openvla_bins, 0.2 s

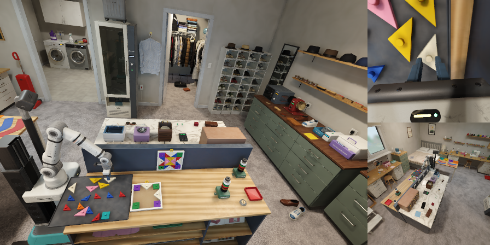R -626 458 1409, -12 84 53, -12 -54 83, 26. Base. Camera 1255, 13 -84 -53

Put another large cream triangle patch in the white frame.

127 137 134 128 127 126 61 128 128 128
